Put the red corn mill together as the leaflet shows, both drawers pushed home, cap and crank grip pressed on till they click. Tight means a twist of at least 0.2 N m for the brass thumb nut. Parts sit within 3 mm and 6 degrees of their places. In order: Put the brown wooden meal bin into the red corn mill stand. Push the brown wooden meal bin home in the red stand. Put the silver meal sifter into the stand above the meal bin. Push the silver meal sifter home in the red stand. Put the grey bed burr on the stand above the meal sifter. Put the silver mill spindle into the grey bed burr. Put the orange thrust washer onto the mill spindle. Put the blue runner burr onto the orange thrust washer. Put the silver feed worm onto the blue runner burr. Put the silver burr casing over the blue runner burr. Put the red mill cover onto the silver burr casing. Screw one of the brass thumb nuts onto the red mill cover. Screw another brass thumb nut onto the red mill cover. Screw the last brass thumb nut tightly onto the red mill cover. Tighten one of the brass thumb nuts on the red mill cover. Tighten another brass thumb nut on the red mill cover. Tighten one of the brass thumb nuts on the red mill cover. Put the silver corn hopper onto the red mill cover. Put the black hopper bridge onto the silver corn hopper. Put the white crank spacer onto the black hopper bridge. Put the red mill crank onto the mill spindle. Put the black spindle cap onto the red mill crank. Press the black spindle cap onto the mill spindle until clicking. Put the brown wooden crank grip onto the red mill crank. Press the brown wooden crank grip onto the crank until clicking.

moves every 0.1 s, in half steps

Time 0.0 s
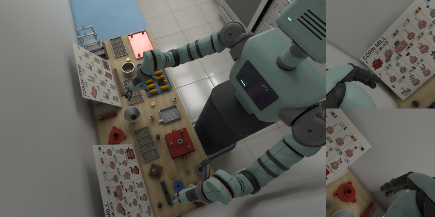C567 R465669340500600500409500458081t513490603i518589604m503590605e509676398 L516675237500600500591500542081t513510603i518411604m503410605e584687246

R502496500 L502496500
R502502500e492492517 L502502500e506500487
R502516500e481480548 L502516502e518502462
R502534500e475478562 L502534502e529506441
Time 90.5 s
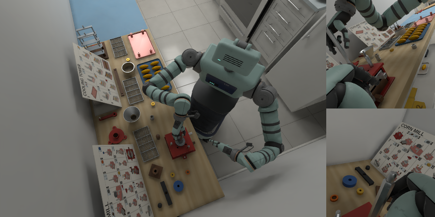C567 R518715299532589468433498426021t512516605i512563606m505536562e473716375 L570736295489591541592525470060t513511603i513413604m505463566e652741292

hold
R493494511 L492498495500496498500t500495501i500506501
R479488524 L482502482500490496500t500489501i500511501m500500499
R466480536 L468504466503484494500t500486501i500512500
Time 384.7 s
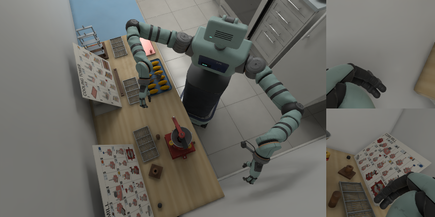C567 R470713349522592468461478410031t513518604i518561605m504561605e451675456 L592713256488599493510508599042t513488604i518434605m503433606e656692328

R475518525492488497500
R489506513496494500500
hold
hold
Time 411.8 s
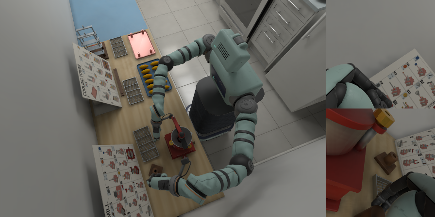C567 R485747308500600500483500401018t513521604i517551606m503553605e499694404 L485676252469591529594524524000t518463567i515461604m505463562e578684263

R494458517498496500500
R489454529496492500500e487482525
R479442542494490499500
R475434547494490499500
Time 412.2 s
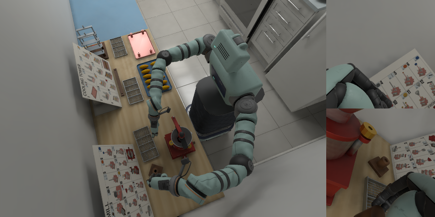C567 R482736314501600497488497401019t513521604i517551605m503553605e496689411 L485676252469591529594524524000t518463567i515461604m505463562e578684263

R477436548494488499500
R479444542494490499500
R484458532496492498500
R492472521
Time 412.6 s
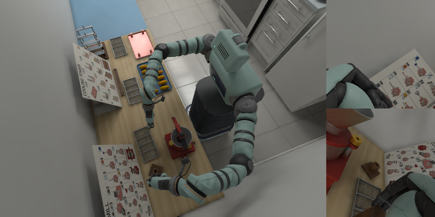C567 R477725322502600493496493400019t513521604i517551605m503553605e493686420 L485676252469591529594524524000t518463567i515461604m505463562e578684263

R497486510500498500500
hold
R502496504
hold
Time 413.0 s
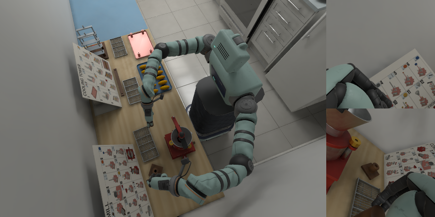C567 R476723323502600493497493400019t513521604i517551605m503553605e492686421 L485676252469591529594524524000t518463567i515461604m505463562e578684263

B497500500
B487499503
B474499506
B467499507
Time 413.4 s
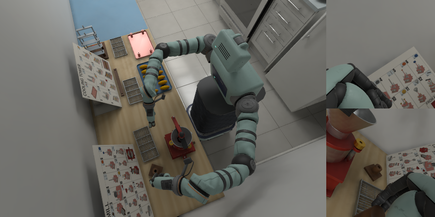C567 R481724324503600493498493400019t513521604i517551605m503553605e498686422 L490677252470591529594523525000t518463567i515461604m505463562e585684265

B471499505
B485499503
hold
R478514496t501517495i500489496m501495498
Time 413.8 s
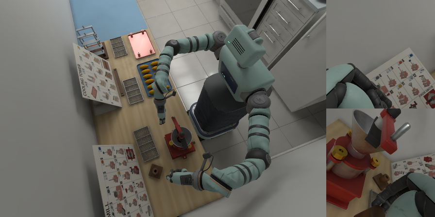C567 R492722327501600493499493400019t513521604i517551605m503553605e505686423 L503675255468591528593525526000t518463567i515461604m505463562e592684268

hold
hold
hold
hold
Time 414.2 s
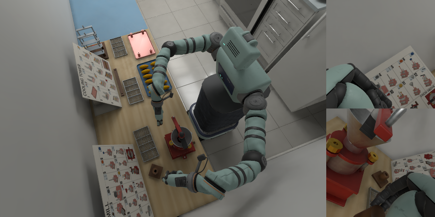C567 R490723326502600493499493400018t512521604i518551606m504553605e504686424 L501676254469591528593524526000t518463567i515461604m505463562e593684267

hold
hold
hold
R504478502
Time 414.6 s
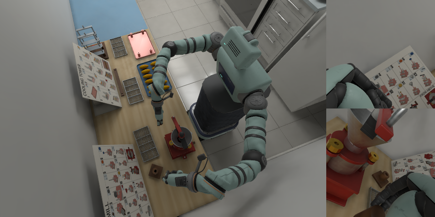C567 R490724326502600493499493400018t512521604i518551606m504553605e504686423 L500676254469591528594524526000t518463567i515461604m505463562e593684267

R509454505500498500500
R510436503500496500500
R508424501500496500500
R508416501500496500500
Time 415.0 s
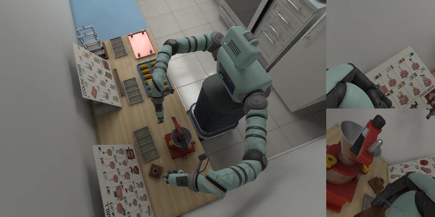C567 R491711326502600493501493400018t512521604i518551606m504553605e506680422 L501676255469591528593524526000t518463567i515461604m505463562e593684267

R508408503500496500500
R510404503500494500500
R514404502498494500500
R522414498498496500500e531458471 Le492504503
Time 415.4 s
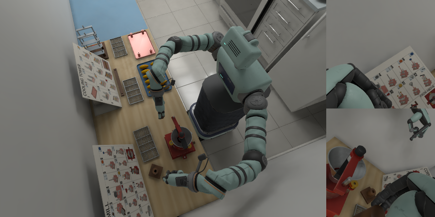C567 R493691325503600493505493400018t512521604i518551606m504553605e511672417 L500676255469591528593524526000t518463567i515461604m505463562e593684267

R537428496500496500500
R551454496500496500500
R559482494500496500500t503517495
R549494493500496500500
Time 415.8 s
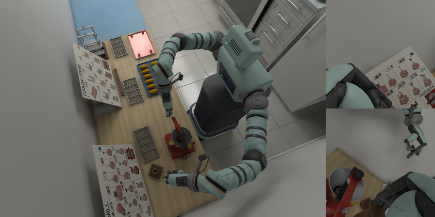C567 R503681324503600493508493401018t512521604i518551606m504553605e515665416 L501676255469591528593524526000t518463567i515461604m505463562e593684267

R537498496
R522498500
hold
hold
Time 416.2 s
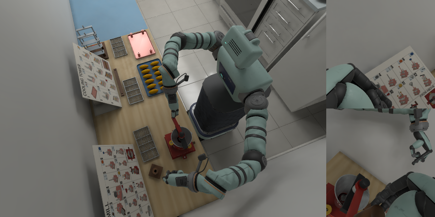C567 R508681323503600493509493401018t513521604i518551606m504553605e515664416 L501676255469591528593524526000t518463567i515461604m505463562e593684267

hold
R502500500
R504504498
R504510500
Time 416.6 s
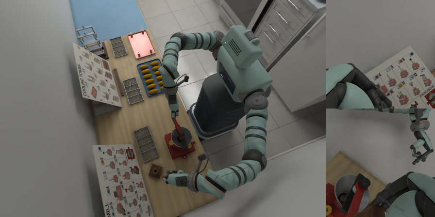C567 R508682322503600493509493401018t513521604i518551606m504553605e515664416 L500676255469591528593524526000t518463567i515461604m505463562e593684267

R504516502
R504518502
R502518502
R502518502
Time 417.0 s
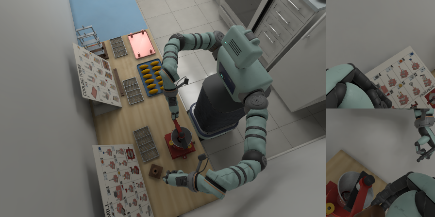C567 R508687322503600493509493401018t513521604i518551606m504553605e514667416 L500676255469591528593524526000t518463567i515461604m505463562e593684267

R502514502
R502508504
hold
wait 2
R504496502
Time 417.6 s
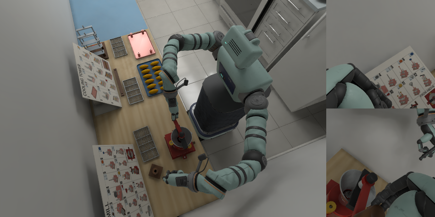C567 R508689322503600493509493401018t513521604i518551606m504553605e513668417 L500676255469591528593524526000t518463567i515461604m505463562e593684267

hold
R504496502
R504496502
hold
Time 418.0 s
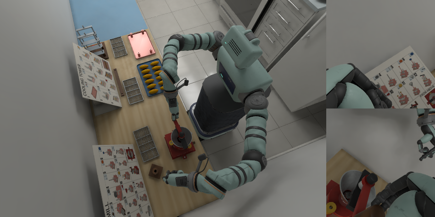C567 R509688321503600493509493401018t513521604i518551606m504553605e513668417 L500676255469591528593524526000t518463567i515461604m505463562e593684267

hold
Rt501509498i499494498m500497499
Rt499500500i500499500m500499500
Rt500499500i500501500m500501500
R504494504t500499500i500502500m500502500
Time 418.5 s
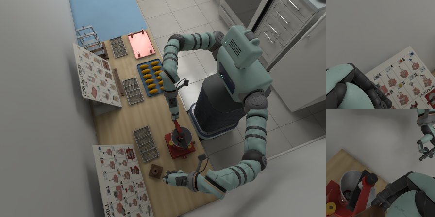C567 R509688321503600493509493401021t513519605i518552606m504554605e513668417 L500676255469591528593524526000t518463567i515461604m505463562e593684267

R504482504t500499500i500502500m500503500
R504470504t500498500i500503500m500503500 L503496506
R507470507500502496500t500493500i500510500m500508500 L504496523498508500500
R511474511499504492500t500495500e506486501 L506496541494520499500
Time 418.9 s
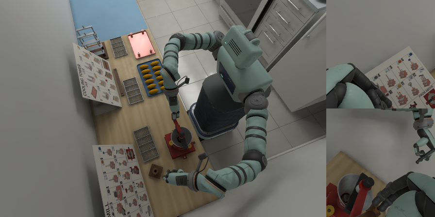C567 R510684322505600494508493401028t513517605i518557606m503558605e514666416 L501676256470591528594524524000t518463567i515461604m505463562e593685267

R516478518499508488500t500498500 L508496555492528499500e494500501
R523478525500512484500 L507496565492530499500e494500501
R533472530498516478500m500501500 L508494569492532499500
R538474534497520473500 L508496571492534499500
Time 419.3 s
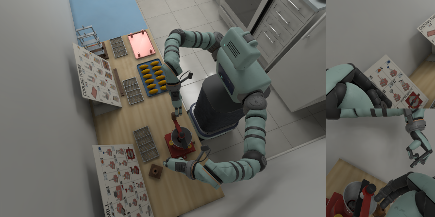C567 R515679326517598492498492400036t513515605i518564606m503563605e513663422 L502677269477593529597524501000t518463567i515461604m505463562e592685267

R540474535497520472500 L508494569492534499500
R536478534499520472500 L510498570492534499500
R528484533497520472500 L510500570492534501500
R519492530495520471500 L508500569492534501500
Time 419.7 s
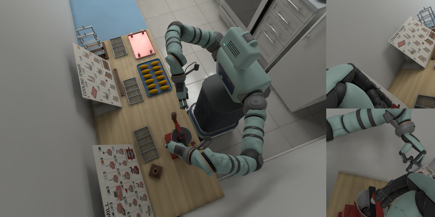C567 R523675333535592486481492402036t513515605i518564606m503564605e512660432 L504677284484595527594523474000t518463567i515461604m505463562e589686268

R507500529493520473500e487506545 L506500569492534501500
R499510528491518473500e485514547 L506502569492534501500
R491520525491518473500 L511504568492532503500
R481528522489520473500 L509508567492532503500
